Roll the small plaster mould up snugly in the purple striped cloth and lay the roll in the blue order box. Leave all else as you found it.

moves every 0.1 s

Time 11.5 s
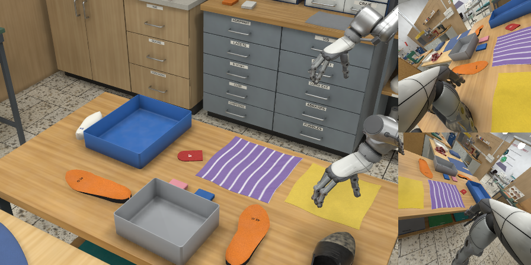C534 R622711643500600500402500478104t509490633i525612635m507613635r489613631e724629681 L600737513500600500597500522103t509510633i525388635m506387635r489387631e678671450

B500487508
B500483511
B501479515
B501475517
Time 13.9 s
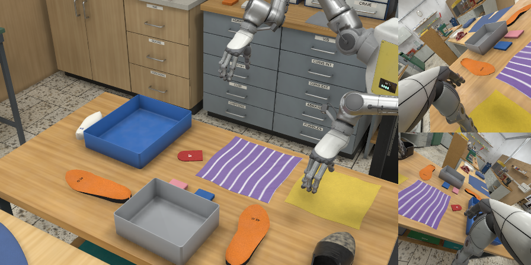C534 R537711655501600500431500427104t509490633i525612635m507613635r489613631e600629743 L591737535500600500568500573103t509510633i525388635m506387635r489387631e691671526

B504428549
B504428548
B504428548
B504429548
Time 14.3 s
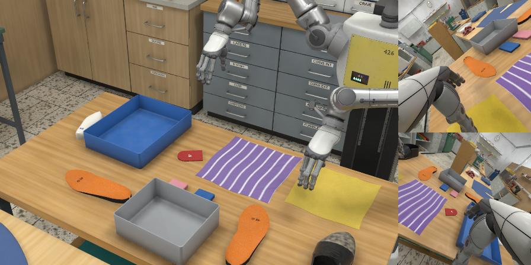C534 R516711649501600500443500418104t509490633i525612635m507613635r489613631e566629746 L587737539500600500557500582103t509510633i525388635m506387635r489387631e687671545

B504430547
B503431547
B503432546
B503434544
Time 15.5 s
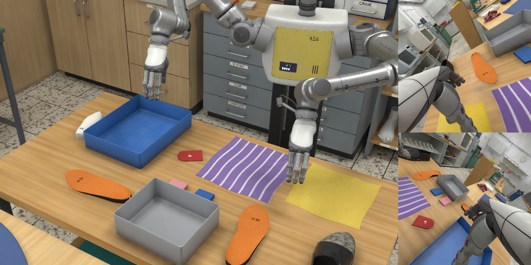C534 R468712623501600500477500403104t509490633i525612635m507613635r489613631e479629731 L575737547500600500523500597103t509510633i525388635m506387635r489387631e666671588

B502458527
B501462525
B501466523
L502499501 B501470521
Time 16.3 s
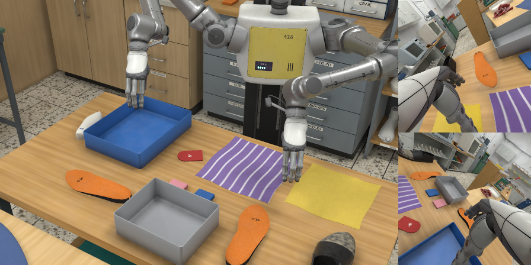C534 R455711611501600500489500401104t509490633i525612635m507613635r489613631e452629720 L570737548500600500511500599103t509510633i525388635m506387635r489387631e656671601

B500490507
B500495504
hold
hold
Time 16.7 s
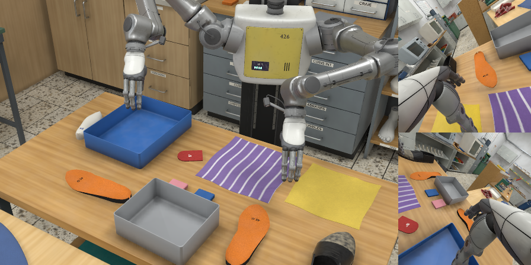C534 R454711609501600500490500400104t509490633i525612635m507613635r489613631e450629718 L570737548500600500509500600103t509510633i525388635m506387635r489387631e655671602

hold
hold
R491502508500494500500t500501500i500499500m500499500r500499500 L504499504500502500500t500499500i500501500m500501500r500501500
R482505514500488500500t501504501i500496501m500496500r500496500 L509498507500503500500t501496501i500504501m500505500r500505500
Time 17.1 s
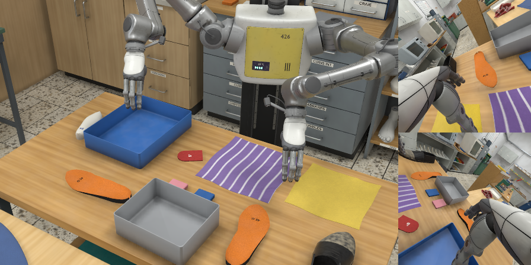C534 R452712610500600501494501400104t509490633i525612635m507612635r489613631e449630719 L571737549500600500510500599103t509510633i525388635m506388635r489387631e655671602

R477506518500485500500t501507500i500493500m500492500r500492500 L512497510500504500500t501493500i500507500m500508500r500508500
R475507519500483501500t501509500i500491500m500490500r500490500 L513497511500505500500t501491500i500509500m500510500r500510500
R474508519500482501500t502510500i500490500m500490500r500490500 L515498511500506500500t502490500i500510500m500510500r500510500
R474509519501482501500t500504500i500498500m500498500r500495500 L516498512500506500500t502490500i500510500m500510500r500510500
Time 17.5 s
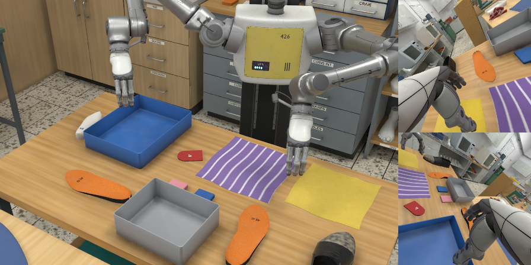C534 R441716618500600500518499402084t511501634i525601636m506601635r489601631e442640727 L576737553500600500518500598083t511499634i525399635m506399635r489399631e663670605

R474508520501482500500t501515501i500492501m500495500r500496500 L517497513500506500500t502490500i500510500m500510500r500510500
R473508520501482500500t500503500i500498500m500497500 L517497513500506500500t502490500i500510500m500510500r500510500
R473508520501481501500t500505500i500498500m500498500 L516497513501506500500t502489500i500510500m500511500r500510500
R474508520501481501500t499495499i500501499m500499500 L516497513501507500500t502489500i500511500m500511500r500511500
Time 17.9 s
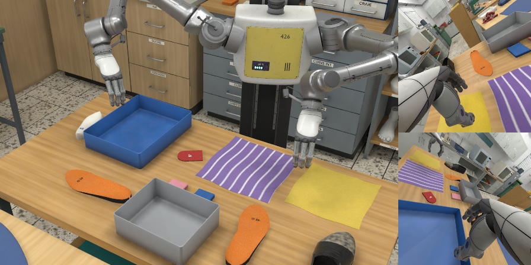C534 R430720626501600500545499410072t512509634i525596636m506598635r489598631e438647729 L582736558501600500527500596056t513486634i525413636m506413635r489412631e672669608

R474508520501482501500 L517498513500507500500t502490500i500511500m500511500r500511500
R473509520501482500500 L517498513500506501500t500497500i500505500m500505500r500505500
R473508520501482500500t500499500 L517497513501506500500t500498500i500503500m500503500r500503500
R473508520501482501500 L517497513501507500500t500498500
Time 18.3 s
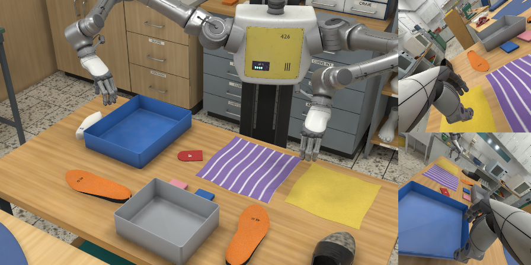C534 R418724634501600499567499426076t511505634i525597635m506597635r489598631e434652727 L589735563500600500536500593039t514478634i525422636m506422635r489422631e681669613

R473509520501482501500 L517498513500507500500t500499500i500503500
R473509520501482501500 L517498513500506500500t500491499i500506499m500504499
R473508520501482501500 L516497512500506500500t500499500i500500499m500501500
R473508521501482501500 L514497512500506500500i500498500m500499500
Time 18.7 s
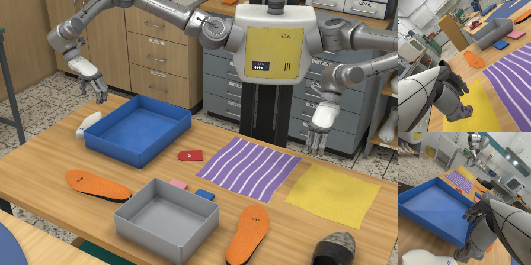C534 R406728642500600499585499447076t511505634i525597635m506597635r489598631e431657721 L596734569500600499545500589030t515472633i525427635m506425635r489422631e690669618

R473509520501481501500 L513498510501505500500
R474511519501482501500 L512498509501504500500
R479523516502486501500 L509498507500503500500
R486534511502491501500 L507499505500502500500
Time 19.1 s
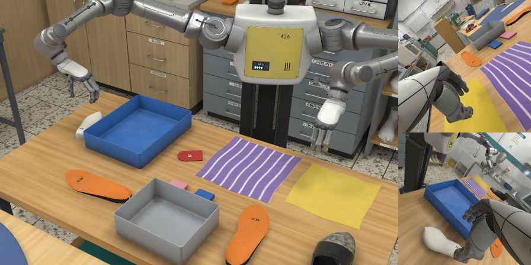C534 R396734649501600499595499470076t511505634i525597635m506597635r489598631e427663714 L600733572500600499551500586035t514475634i525424635m506423635r489422631e695669623

R494531506 L505499504500502500500
R499521503501499501500 L504499503
R501509502 L504499503
hold
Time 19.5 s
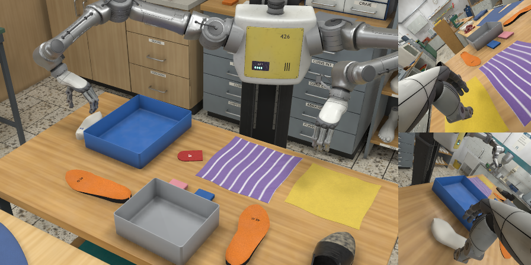C534 R394745650500600500596500473076t511505634i525597635m506597635r489597631e426667711 L602733573501600499552500585035t514475634i525424635m506423635r489422631e697669624

R501499502 L501499501
hold
R501499501
hold
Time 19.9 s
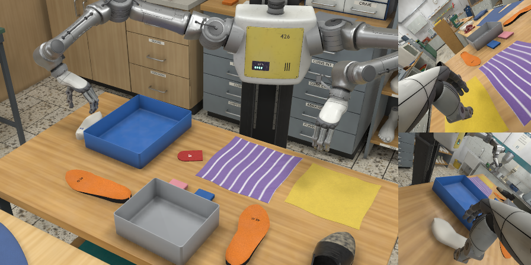C534 R394745650500600500596500473076t511505634i525597635m506597635r489597631e426667711 L602733573501600500552500585035t514475634i525424635m506423635r489422631e697669624

R502497501 L502499502
hold
hold
L501499501
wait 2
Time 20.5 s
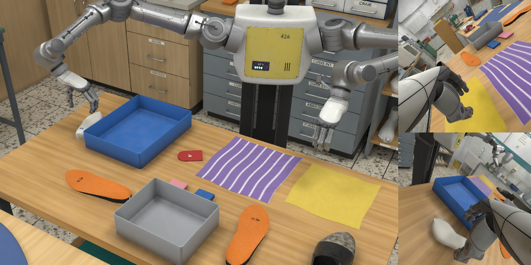C534 R394744650500600500596500473076t511505634i525597635m506597635r489597631e426667711 L602733573501600500552500585035t514475634i525424635m506423635r489422631e697669624

R505510501500503500500
R508522501500505500500
R507527502499504500500
R504525501499503500500
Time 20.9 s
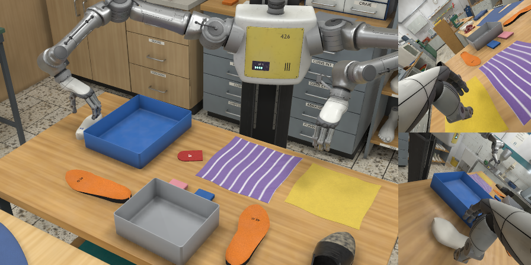C534 R396752650500600500595500468076t511505634i525597635m506597635r489597631e426667711 L602733573501600500552500585035t514475634i525424635m506423635r489422631e697669624

R502522501
R501520501
R501516501
R501511501
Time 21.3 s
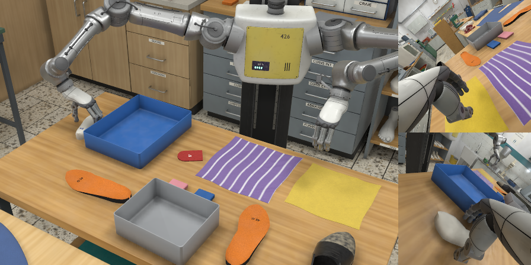C534 R396762650500600500594500467076t511505634i525597635m506597635r489597631e425671709 L602733573501600500552500585035t514475634i525424635m506423635r489422631e697669624

R501505501
hold
hold
hold
R501499501t501504500i500496500m500497500r500497500
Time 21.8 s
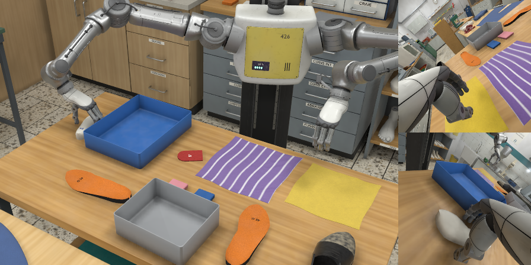C534 R396763650500600500594500467075t511505634i525596635m506597635r489597631e425672708 L602733573501600499552500585035t514475634i525424635m506423635r489422631e697669624

Rt501508500i500492500m500493500r500493500
Rt502510500i500490500m500490500r500490500
Rt502510500i500489500m500489500r500490500
Rt502510500i500500501m500489500r500490500
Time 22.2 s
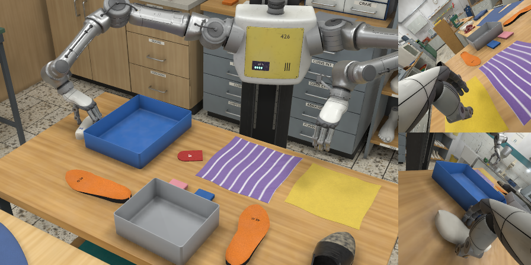C534 R396763650500600500594500467054t513515634i525586635m506585636r489586631e425672708 L602733573501600500552500585035t514475634i525424635m506423635r489422631e697669624

R501499501t500500501i500502500m500493500r500490500
Rt500506499i500496499m500500499r500497500
Rt501516498i499490499m500498499
Rt502524496i499487499m500497499r500498499
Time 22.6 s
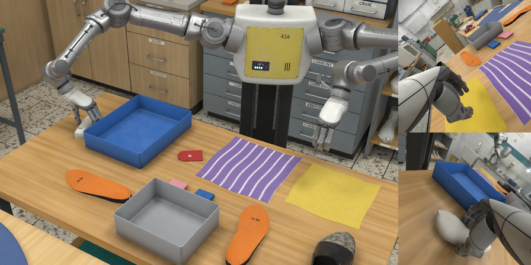C534 R396763650500600500594500467053t513516634i525585635m506584635r489583632e425672708 L602733573501600499552500585035t514475634i525424635m506423635r489422631e697669624

Rt501522497i499489499m500495499
Rt502523496i499487498m500493498
R502496501t502523496
R502480501t501523496m500493499
R501462500t501523496
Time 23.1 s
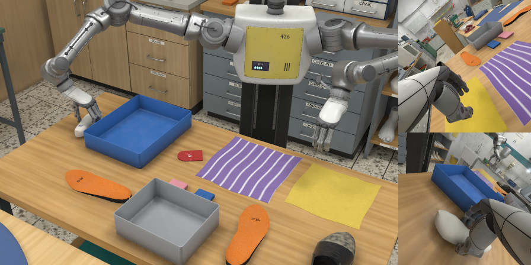C534 R396758650500600500594500467052t513517634i525585635m506584635r489582631e425670709 L602733573501600500552500585035t514475634i525424635m506423635r489422631e697669624

R502448500t501523496
R506444500t501523495
R518451494500501500500t501523495
R531463487t501523495
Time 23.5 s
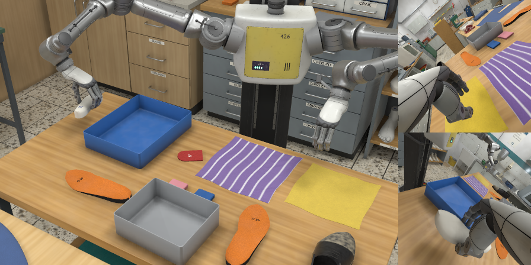C534 R401738648500600500594500466052t513517634i525585635m506584636r489582631e428662716 L602733574501600499552500585035t514475634i525424635m506423635r489422631e697669624

R543479482500502500500t501523496
R550492480t501523496
R553498479500502499500t501523496
R553499478499503499500t501523496
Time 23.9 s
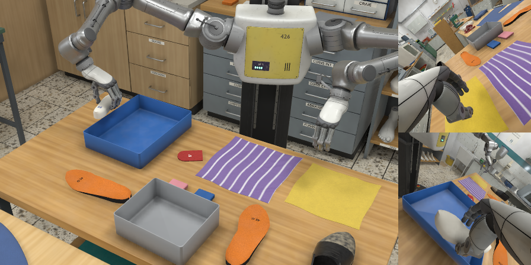C534 R422734639499600501593501464052t513517634i525585635m506584636r489582631e430657720 L602733573501600500552500585035t514475634i525424635m506423635r489422631e697669624

R553499478499503499500t501523496
R553498479499502499500t501523496
R553498478499502499500t501523496
R553499478499503499500t501523496
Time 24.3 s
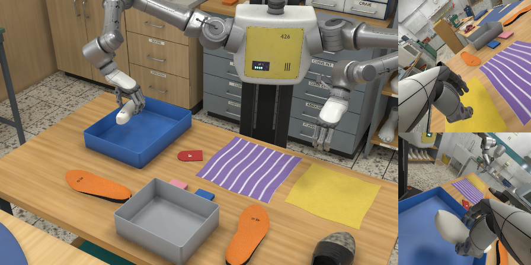C534 R444734630499600501592501460052t513517634i525585635m506584636r489582631e430657719 L602733573501600500552500585035t514475634i525424635m506423635r489422631e697669624

R553499478499503499500t501523496
R553499479499502499500t501523496
R554499478499502499500t501523496
R553499478499502499500t501523496
